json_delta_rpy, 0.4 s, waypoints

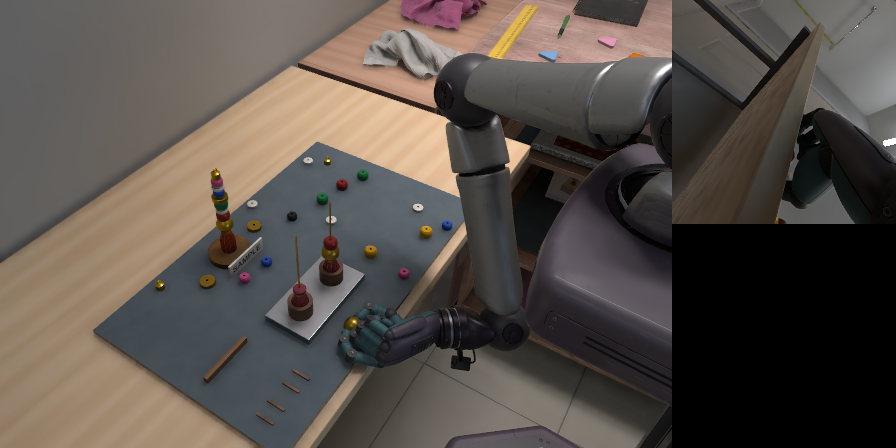R 391 116 786, 99 10 5, -10 100 0, 12, tips 17 28 106, 17 65 108, 6 45 63, -10 42 56, -22 42 51. Base. Camera 60 566 1512, 45 -58 -68, -79 -61 -1

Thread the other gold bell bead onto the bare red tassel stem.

{"arm": {"position": {"x": 0.0, "y": 0.1, "z": -0.7}, "rotation": {"roll": 0.0, "pitch": 0.1, "yaw": 0.1}, "grip": 0.00, "thumb": {"thumb_x": 0.3, "thumb_y": 4.9, "thumb_z": -1.9}, "index": {"index_x": 1.0, "index_y": -6.0, "index_z": -3.0}, "middle": {"middle_x": 0.0, "middle_y": 0.0, "middle_z": -0.1}, "ring": {"ring_x": 0.0, "ring_y": 1.0, "ring_z": 0.0}, "little": {"little_x": 0.6, "little_y": -0.9, "little_z": 0.7}}, "base": {"forward": 0.0, "left": 0.2, "turn_left": 0.0}}
